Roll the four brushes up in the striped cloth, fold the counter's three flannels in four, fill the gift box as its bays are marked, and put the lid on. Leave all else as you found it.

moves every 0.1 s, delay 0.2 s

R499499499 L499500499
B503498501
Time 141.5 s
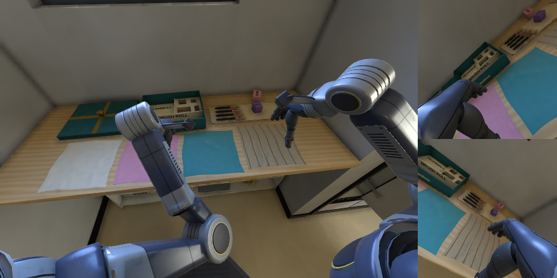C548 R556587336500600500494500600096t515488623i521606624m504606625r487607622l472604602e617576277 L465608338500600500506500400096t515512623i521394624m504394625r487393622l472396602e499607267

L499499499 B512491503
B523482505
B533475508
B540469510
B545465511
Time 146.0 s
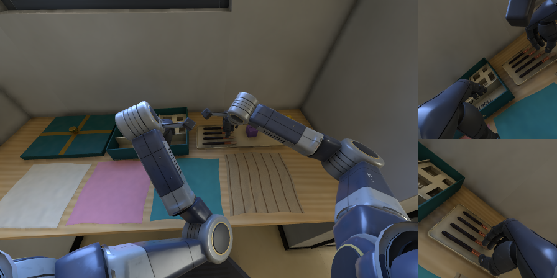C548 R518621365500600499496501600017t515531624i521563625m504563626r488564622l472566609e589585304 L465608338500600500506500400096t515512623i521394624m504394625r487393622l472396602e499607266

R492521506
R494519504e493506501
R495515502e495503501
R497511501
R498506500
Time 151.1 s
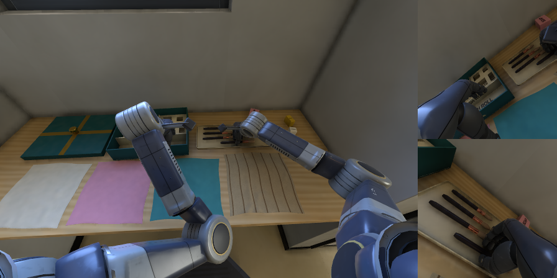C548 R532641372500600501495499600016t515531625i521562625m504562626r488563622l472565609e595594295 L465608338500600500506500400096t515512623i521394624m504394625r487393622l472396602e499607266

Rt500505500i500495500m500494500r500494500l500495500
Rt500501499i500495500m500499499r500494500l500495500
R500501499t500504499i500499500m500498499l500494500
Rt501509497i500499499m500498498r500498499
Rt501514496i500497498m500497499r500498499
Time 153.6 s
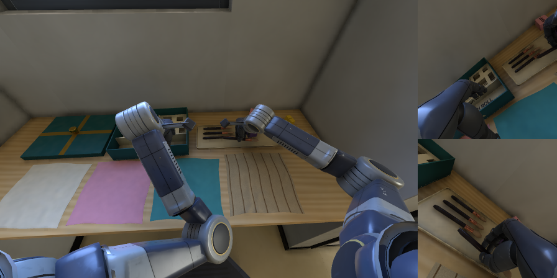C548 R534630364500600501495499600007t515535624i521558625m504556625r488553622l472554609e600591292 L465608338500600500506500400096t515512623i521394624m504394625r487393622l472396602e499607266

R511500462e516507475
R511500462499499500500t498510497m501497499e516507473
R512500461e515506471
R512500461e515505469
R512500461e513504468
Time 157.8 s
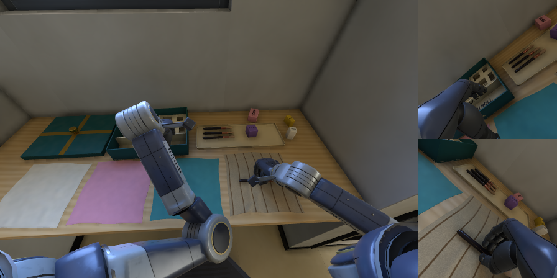C548 R548641322500600500488500599014t514532624i521561625m504561626r488559621l472559609e616599251 L465608338500600500506500400096t515512623i521394624m504394625r487393622l472396602e499607267

hold
R499497499i500501500
R499495500
R499493500
R499492499
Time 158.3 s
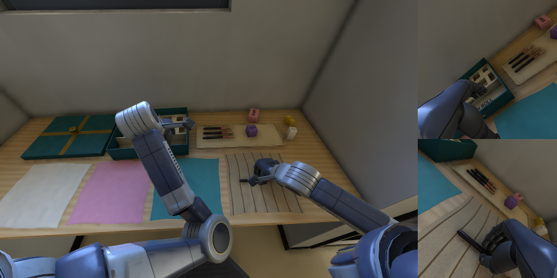C548 R548640322500600500488500599014t515532624i521561625m504562626r488562621l472564609e616599251 L465608338500600500506500400096t515512623i521394624m504394625r487393622l472396602e499607267

R499492499
R498491500t500498500i500502500m500502500r500503500l501502500
R496488502
R495486505r500502500
R492483511l500501500
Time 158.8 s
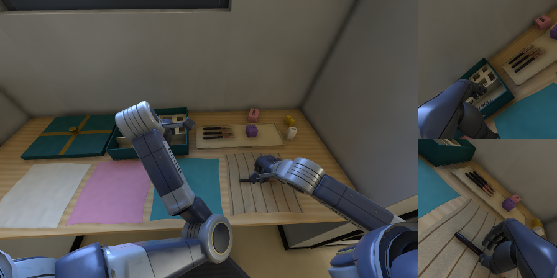C548 R548636322500600500488500599016t514531624i521563625m504563626r488563621l472565609e617598255 L465608338500600500506500400096t515512623i521394624m504394625r487393622l472396602e499607267

R488483517
R482488526500501500500e489495542
R478495533500502500500e483495546
R476498535500502500500e480497543
R476499534501502500500e478497538
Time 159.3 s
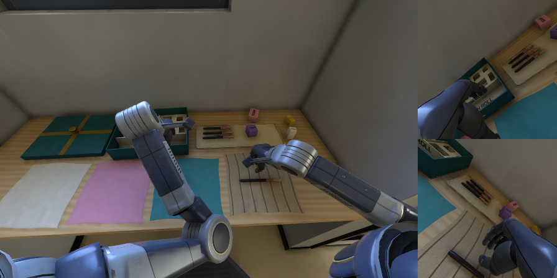C548 R541628333500600500489500599018t514530624i521564625m504564626r488564621l473566609e611595274 L465608338500600500506500400096t515512623i521394624m504394625r487393622l472396602e499607267

R476500534e477496534
R476500534501501500500e476495532
R477499534501502500500e475494530
R477499534501502500500e474493528
R476500534501502500500e473493526
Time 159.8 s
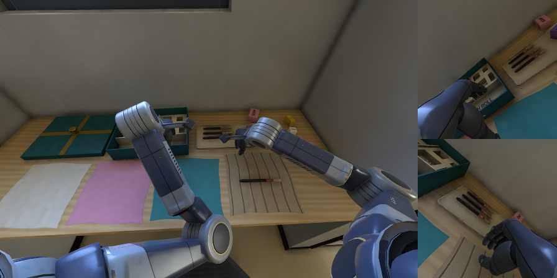C548 R528628352500600499492501600018t514530624i521564625m504564626r488564621l473566609e598592293 L465608338500600500506500400096t515512623i521394624m504394625r487393622l472396602e499607266

R476500534e472493524
R477501534501502500500e471493522
R478504532e471494519
R484511524
R491516514
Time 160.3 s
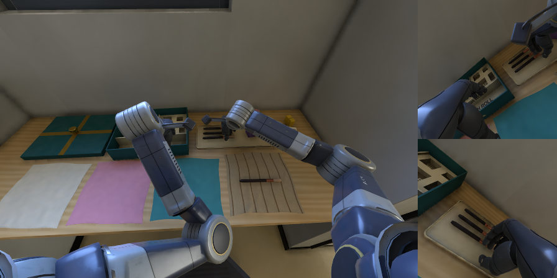C548 R515629372500600500495500600018t514530624i521564625m504564626r488564621l473566609e582588306 L465608338500600500506500400096t515512623i521394624m504394625r487393622l472396602e499607266

R495516507
R497512504
R498507501
hold
hold
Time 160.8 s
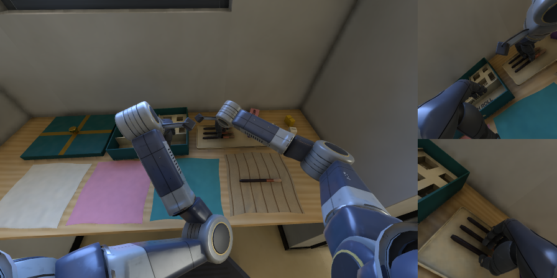C548 R511637379500600500495500600018t514530624i521564625m504564626r488564621l473566609e578591307 L465608338500600500506500400096t515512623i521394624m504394625r487393622l472396602e499607266

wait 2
R499500499
R499501499
R498502499
R498503499500499500500
R498504499
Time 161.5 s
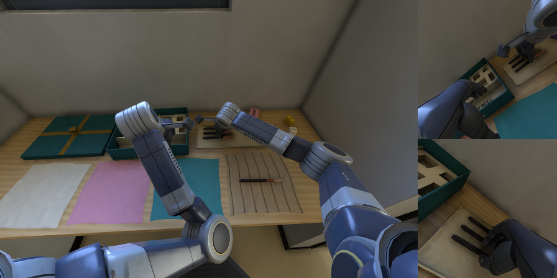C548 R511637379500600500496500600018t514530624i521564625m504564626r488564621l473566609e577591307 L465608338500600500506500400096t515512623i521394624m504394625r487393622l472396602e499607266

R499504499
R498503499
R499503499
R499504499
R500505499
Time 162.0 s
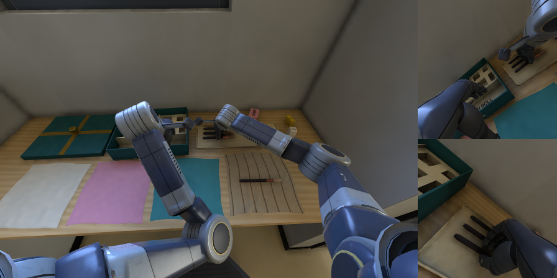C548 R510640379500600500495500600018t514530624i521564625m504563625r488564621l473566609e577592307 L465608338500600500506500400096t515512623i521394624m504394625r487393622l472396602e499607266

R500506499499499500500
R500506500m500504501
R500500500500500500500
Rm500506502
Rm500505502
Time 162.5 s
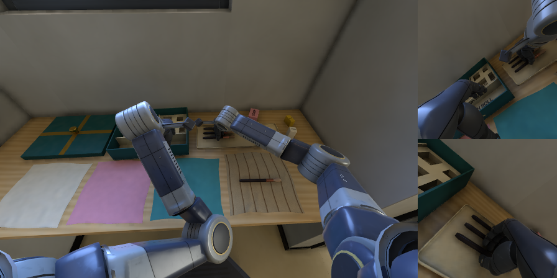C548 R510641379500600501494499600016t514530624i521563625m504560624r488564621l473566609e577593307 L465608338500600500506500400096t515512623i521394624m504394625r487393622l472396602e499607267

Rm499505502
Rm499505502
Rm499505502
R500501499t501504500i500497500m500499501r500496500l500496500
Rt501505500m500496501l500495500
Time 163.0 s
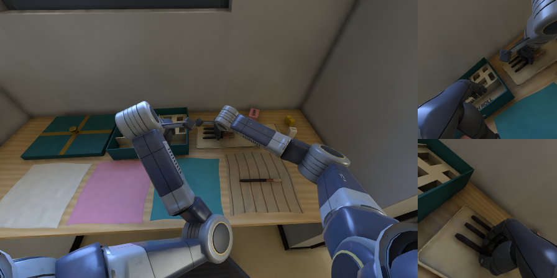C548 R510640379500600501494499600018t514530624i521564625m504563625r488564621l473566609e577592307 L465608338500600500506500400096t515512623i521394624m504394625r487393622l472396602e499607267

R500501499499500500500i500496500r500495500l500495500
Rt500505500i500496500m500495500r500495500l500495500
R500500499t500505500i500496500m500495500r500495500l500495500
Rt500499500i500496500m500500499r500495500l500495500
R500501499t500499499m500501499r500495500l500495500
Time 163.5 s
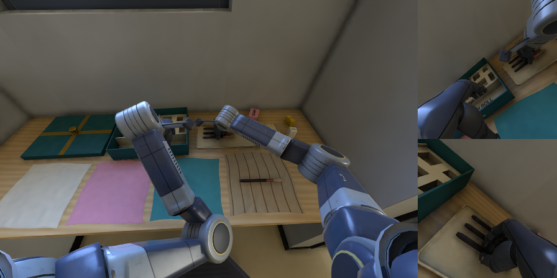C548 R510640379500600500494500600009t515535625i521559625m504558626r488558622l472560609e577592307 L465608338500600500506500400096t515512623i521394624m504394625r487393622l472396602e499607267

Rt500507498i500499500m500498499l500497500
Rt501512497i500499499m500497500r500499500
hold
Rt501510498i500498499r500498499
Rt500508498i500497499
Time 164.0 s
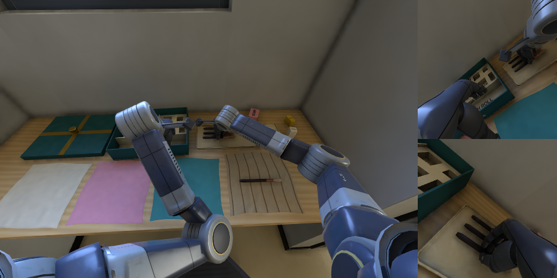C548 R510640379500600500494500600007t515536625i521558625m504557625r487555622l472554609e577592307 L465608338500600500506500400096t515512623i521394624m504394625r487393622l472396602e499607267

hold
hold
R500499499
hold
hold
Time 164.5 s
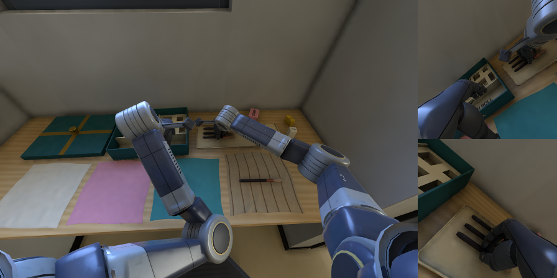C548 R510640379500600500494500600007t515536625i521558625m504558626r487555622l472554609e577592307 L465608338500600500506500400096t515512623i521394624m504394625r487393622l472396602e499607267

R499500499
Rt500505498i500498499m500498499r500499500
Rt500501500i500499500m500499500r500499500
R500501498t500499500i500501500m500501500r500501500l500501500
Rt500497500i500503500m500503500r500503500l500503500
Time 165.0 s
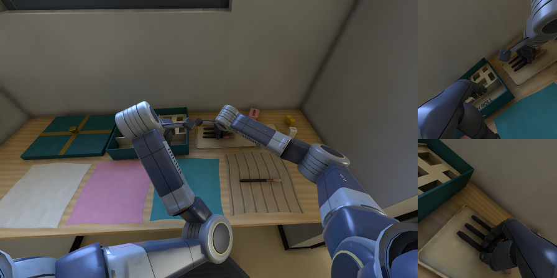C548 R510640379500600500494500600007t515536625i521558625m503558626r487554622l472554609e577592307 L465608338500600500506500400096t515512623i521394624m504394625r487393622l472396602e499607266

hold
hold
Ri500499500m500502500r500501500
Ri500498500
R500499499
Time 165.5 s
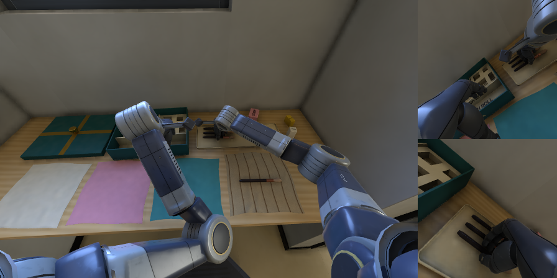C548 R510640379500600500494500600012t515533625i521561625m504560625r487557622l472557609e577593307 L465608338500600500506500400096t515512623i521394624m504394625r487393622l472396602e499607267

Rm500502501
hold
hold
hold
hold
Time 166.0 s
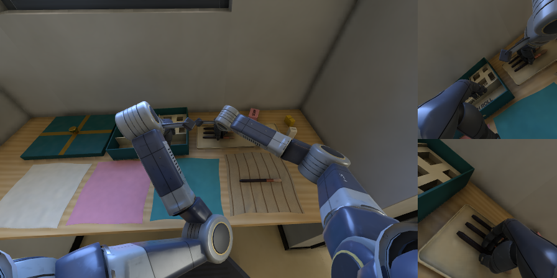C548 R510640378500600500494500600012t515533625i521559625m504561626r487557622l472557609e577593307 L465608338500600500506500400096t515512623i521394624m504394625r487393622l472396602e499607266

R499500499
hold
R499501499
R499502499
Rm500499500
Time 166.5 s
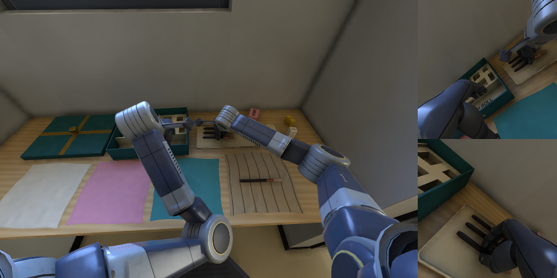C548 R510640379500600500494500600012t515533625i521559625m504561626r487557622l472557609e577593307 L465608338500600500506500400096t515512623i521394624m504394625r487393622l472396602e499607266

R500503499m500500501
R500504499m500501500
hold
R499499499
Rm500502501
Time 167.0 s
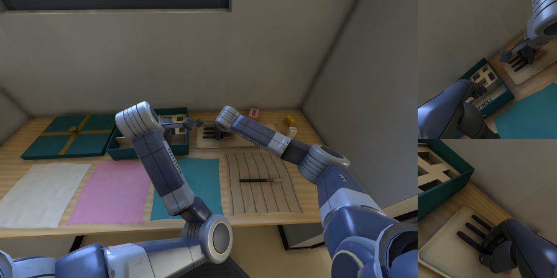C548 R510641379500600501494499600011t515533625i521559625m504559625r487557622l472557609e577593307 L465608338500600500506500400096t515512623i521394624m504394625r487393622l472396602e499607267

R500500499m500502501
Rm500501501
hold
hold
hold
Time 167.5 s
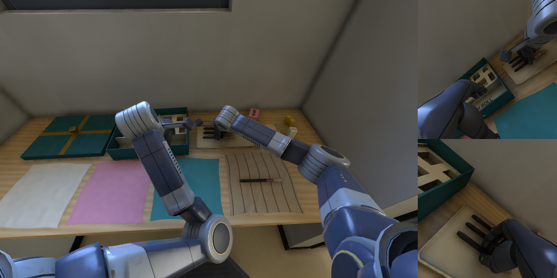C548 R510640379500600500494500600012t515533625i521559625m504561626r487557622l472557609e577593307 L465608338500600500506500400096t515512623i521394624m504394625r487393622l472396602e499607267

hold
Rt500507500i500496501m500494500r500494500l500495500
Ri500496500m500494499
Rt500503499i500497500m500493499
Rt500506498i500497499m500498499r501498499
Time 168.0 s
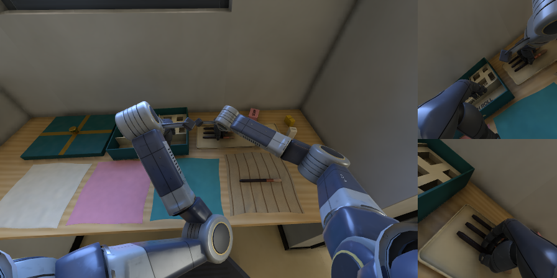C548 R510640379500600500494500600008t515534626i521558626m504557626r487554622l472554609e577593307 L465608338500600500506500400096t515512623i521394624m504394625r487393622l472396602e499607267

Rt501511497i500496499r501498499
Rt501513497i500495499
Rt501511497m501498499
Ri499495498
hold
hold
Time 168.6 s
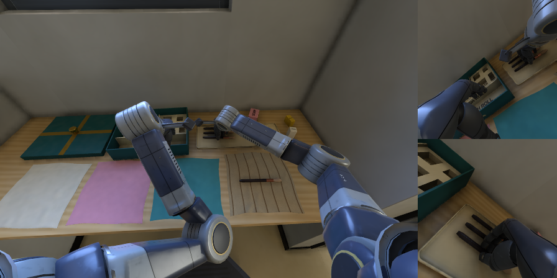C548 R510640379500600500494500600007t515535625i521557626m504557626r488554622l472552609e577593307 L465608338500600500506500400096t515512623i521394624m504394625r487393622l472396602e499607267

hold
Rt500506498i500497499m500499499r500499499
R499499498t500501500i500499500m500499500r500499500
R499499497t500499500i500501500m500502500r500501500l500502500
R500499495t500497500i500503500m500503500r500503500l500503500
R500500493t500496500i500504500m500504500r500504500l500505500
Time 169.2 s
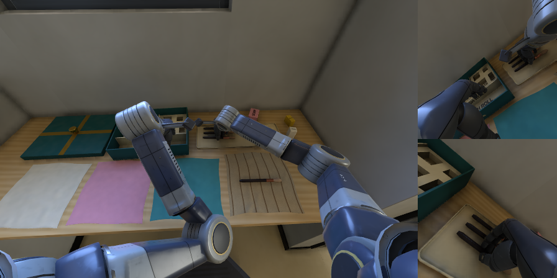C548 R510640378500600500494500600009t515534625i521558626m504557626r487554622l472553609e577593306 L465608338500600500506500400096t515512623i521394624m504394625r487393622l472396602e499607266

R500500493t500497500r500504500
R499500495i500502500l500502500
R499500497
R499501498
hold
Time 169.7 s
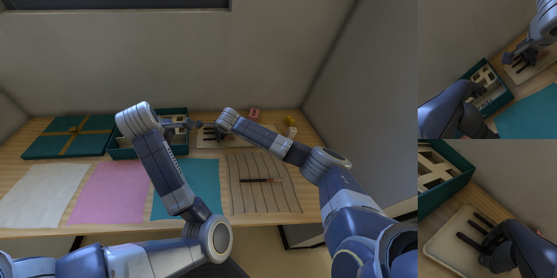C548 R510641376500600500494500600016t515530625i521562626m504561626r487559622l472557609e578594305 L465608338500600500506500400096t515512623i521394624m504394625r487393622l472396602e499607266

R499502499
hold
R500499499
Rt501499500
hold
Rr500501500l500502500
hold
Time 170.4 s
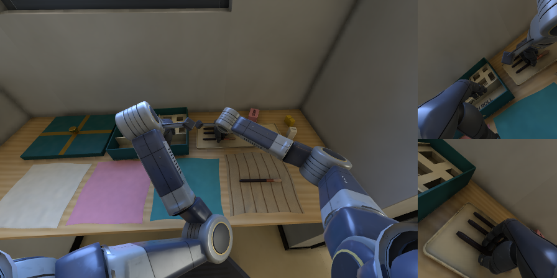C548 R510641376500600500494500600016t516530625i521562626m504561626r487559622l472558609e578594305 L465608338500600500506500400096t515512623i521394624m504394625r487393622l472396602e499607266

R499500499
Rt499506499i500496499m500496499r500496499l500497500
Rt499508499i500493499m500494499r500493499l500495500
Rt499508499m500494499l500495500
Rt500501500i500495500m500497500r500497500l501496500
Rt501506498i500500499m500500499r500499500l501500500
Rt501511497i500498499m500499499r500499499
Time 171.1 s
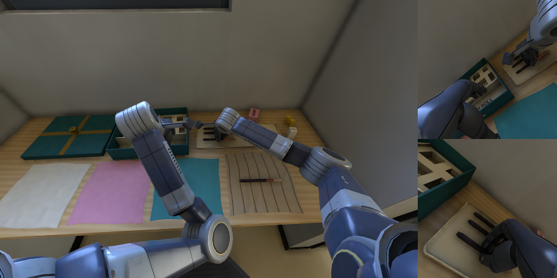C548 R510641376500600500494500600008t515533625i521557625m504557626r487555622l472554609e578594305 L465608338500600500506500400096t515512623i521394624m504394625r487393622l472396602e499607266

Rt501512496
Ri500496499m500497499r501498499
Rt500509497i500495498l500499500
hold
Rr500498499
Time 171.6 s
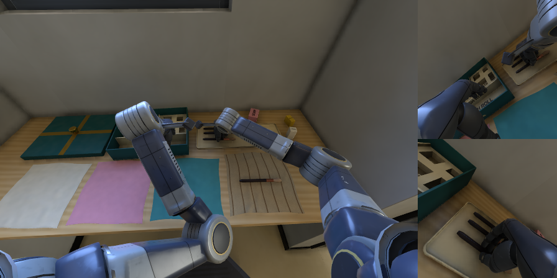C548 R510641376500600500494500600007t515535624i521558626m504558625r487555622l473555609e578594305 L465608338500600500506500400096t515512623i521394624m504394625r487393622l472396602e499607266

hold
hold
hold
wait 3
R499498499
R499496499
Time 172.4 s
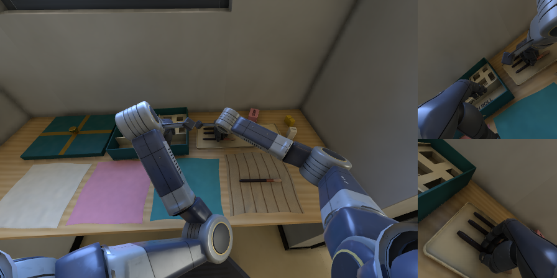C548 R510641376500600500494500600007t515535624i521558625m504557625r487555622l473554609e578594305 L465608338500600500506500400096t515512623i521394624m504394625r487393622l472396602e499607266

R499494499
R500494499
R500493499
R500492499
R499489498
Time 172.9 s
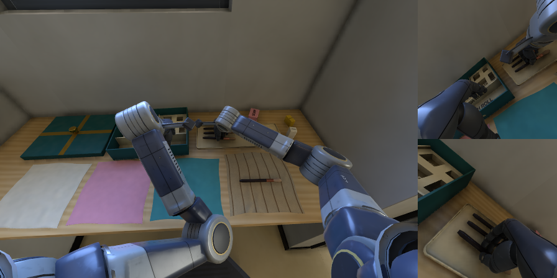C548 R510638376500600500494500600007t515535624i521558625m504557625r487554621l473554609e578593306 L465608338500600500506500400096t515512623i521394624m504394625r487393622l472396602e499607266

R500485495
R504484489
R509486482
R515491474e520502489
R520497467499499500500e526505483
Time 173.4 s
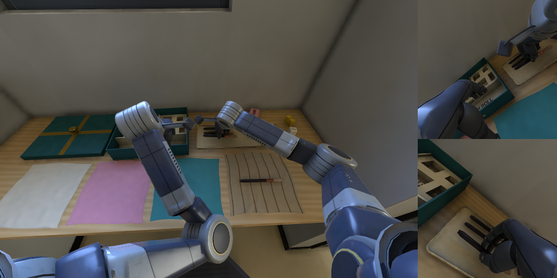C548 R512631371500600500494500600007t515535624i521558625m504557625r487554621l473554609e582592305 L465608338500600500506500400096t515512623i521394624m504394625r487393622l472396602e499607266

R522500465e526508479
R521500465500499500500e525509477
R521500465e524509475
R520501466e522508474
R520500466499499500500e521507473
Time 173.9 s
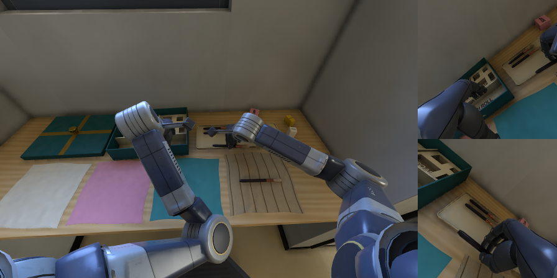C548 R524630353500600501492499600007t515535624i521558625m504557625r487554621l473554609e596596293 L465608338500600500506500400096t515512623i521394624m504394625r487393622l472396602e499607267

R521500466e521506471
R521500465e520506468
R521500465499499499500e519504466
R520500466e518503465
R520501466500499500500e517501460
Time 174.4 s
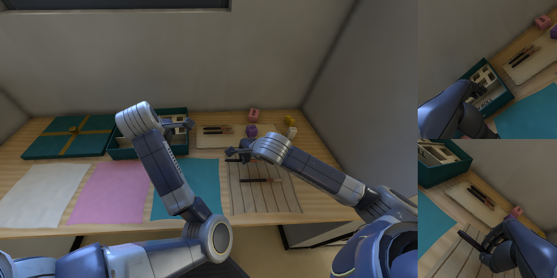C548 R536631334500600500491500600007t515535624i521558625m504557625r487554621l473554609e608600275 L465608338500600500506500400096t515512623i521394624m504394625r487393622l472396602e499607267

R521502466500499500500e517499455
R520503467e514497454
R514509475
R507514484
R502514491
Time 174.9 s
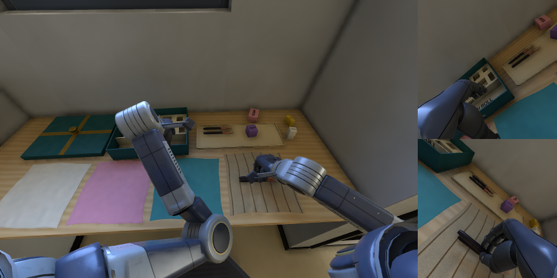C548 R547633317500600500490500599007t515535624i521558625m504557625r487554621l473554609e616600251 L465608338500600500506500400096t515512623i521394624m504394625r487393622l472396602e499607267

R500512495499499500500
hold
R499501499
hold
hold
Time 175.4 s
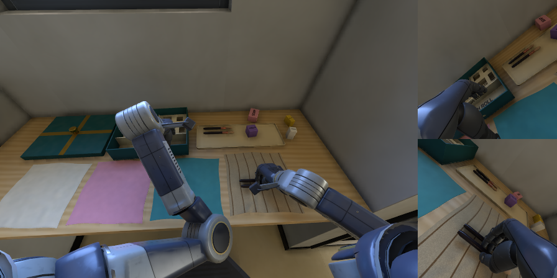C548 R548639315499600499489501599007t515535624i521558625m504557625r487554621l473554609e616600246 L465608339500600500506500400096t515512623i521394624m504394625r487393622l472396602e499607267

R500501499501500499500
R500502499
R500503500
R501504500
R501503500
Ri499494498m500496498r501500500
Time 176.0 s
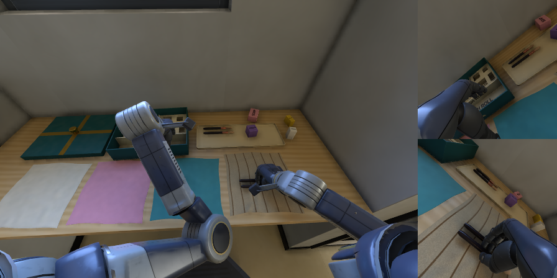C548 R548640315500600500489500599007t515535624i521558625m504557625r487554621l473554609e616600245 L465608338500600500506500400096t515512623i521394624m504394625r487393622l472396602e499607267

R499500499
R499500499501500500500
hold
hold
hold
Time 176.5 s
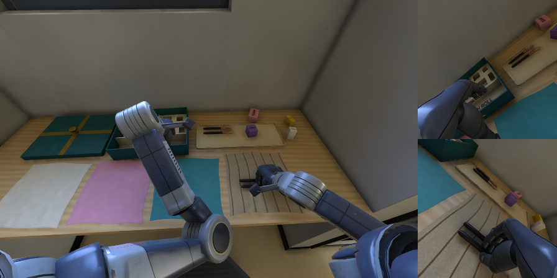C548 R549641315500600501489499599007t515535624i521558625m504557625r488554621l473554609e616601244 L465608338500600500506500400096t515512623i521394624m504394625r487393622l472396602e499607267

hold
Rt499506499i500496499m500497499r499500500
Rt500502500i500499500m500499500r499500500
Rt500499500i500501500m500501500r500501500l500501500
Rt500498500i500502500m500502500r501502500l500503500
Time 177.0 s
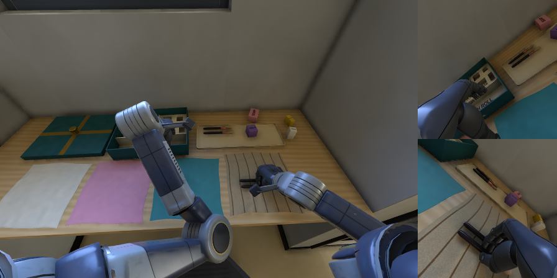C548 R549641315500600501489499599008t515534625i521558625m504557625r488554621l473554609e616601244 L465608338500600500506500400096t515512623i521394624m504394625r487393622l472396602e499607267

Ri500502500m500502500r501503500
hold
Rr500501500
Rm500501500
hold
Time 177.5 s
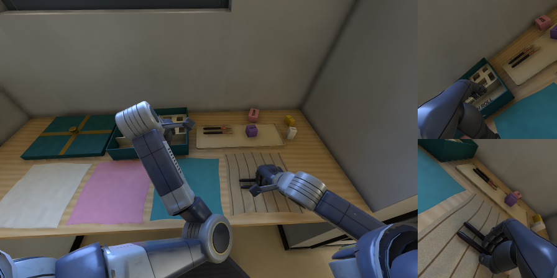C548 R549641315500600501489499599012t515533625i521560625m504559625r489557621l473556609e616601244 L465608339500600500506500400096t515512623i521394624m504394625r487393622l472396602e499607267

Rm500501500
Rm500501500
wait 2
R499497499
R499495499
R499493498m500501500r500503500l500506500
